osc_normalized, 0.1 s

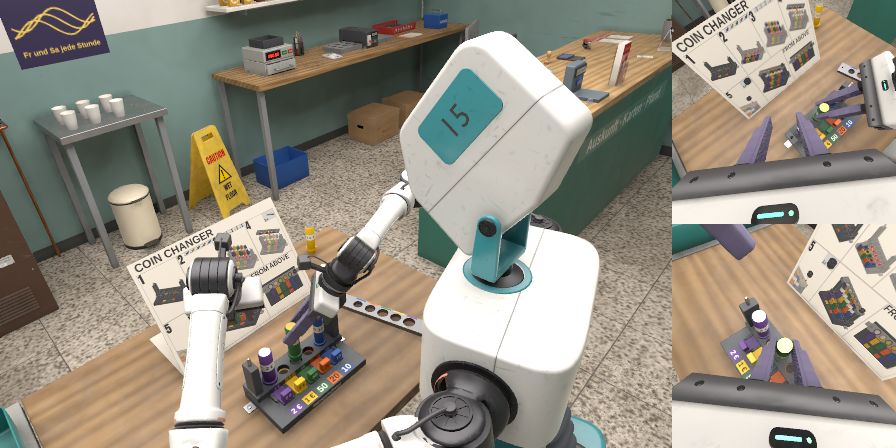R 483 26 126, 52 30 -80, 50 -87 0, 28. L 528 129 246, 39 -43 -82, -75 -66 -1, 45. Base. Camera -29 600 878, 46 -71 -53, -86 -51 -6

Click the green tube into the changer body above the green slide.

[0.002, 0.001, -0.013, 0.000, 0.000, 0.000, 1.00, 0.000, 0.000, 0.000, 0.000, 0.000, 0.000, 0.29, 0.000, 0.000, 0.000]
